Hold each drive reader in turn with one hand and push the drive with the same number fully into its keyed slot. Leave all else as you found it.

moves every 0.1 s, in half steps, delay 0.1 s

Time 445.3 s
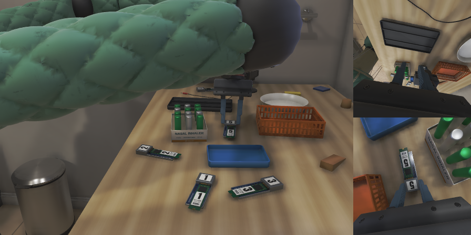C522 R539588454493594466402500520034e524507350 L526551502491590458598500478032e405501544

hold
hold
hold
hold
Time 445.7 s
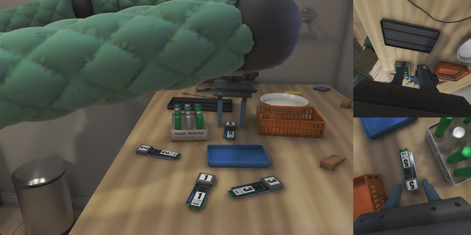C522 R539588454493594466402500520053e524507350 L526551502491590458598500478032e405501544

hold
hold
hold
R499498494 L501496494
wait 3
R498482498
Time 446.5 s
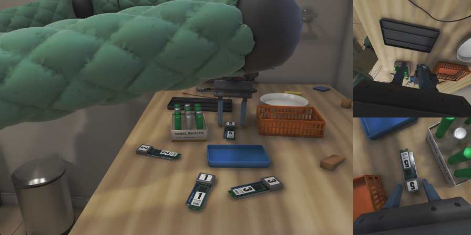C522 R539588454493594466402500520053e524508350 L527551502491590458598500478032e405501543

R500462498
R500432498
R500410496
R498396496
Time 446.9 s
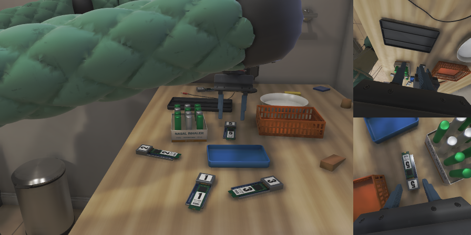C522 R539579454493594466402500520053e523502349 L527551502491590458598500478032e405501543

R498402498e487460511
R498424498e490472515
R500452498
R500478496
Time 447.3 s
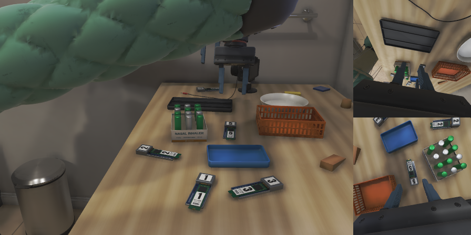C522 R539561454493594466402500520053e521494348 L526551502491590458598500478032e406501543

R500488498
R500496498
hold
hold
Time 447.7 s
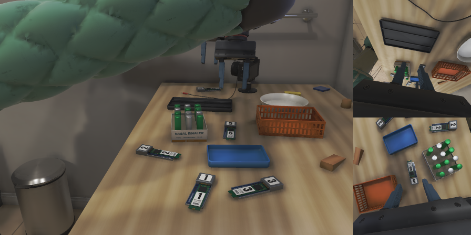C522 R539559454493594466402499520053e521493348 L527551502490590458598500478032e406501543

hold
hold
hold
hold
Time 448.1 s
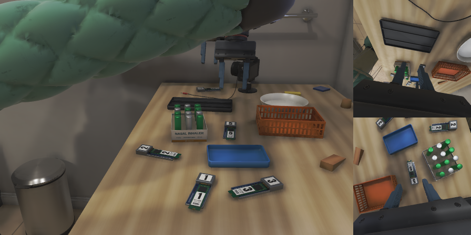C522 R539559454493594466402500520053e521493348 L527551502491590458598500478032e406501543

hold
hold
hold
hold
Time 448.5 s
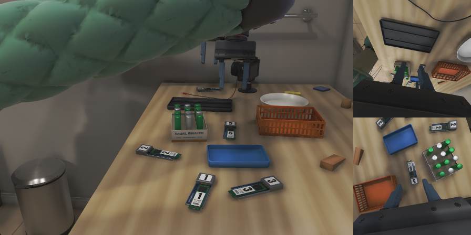C522 R539559454493594466402500520053e521493348 L527551502491590458598500478032e406501543

done
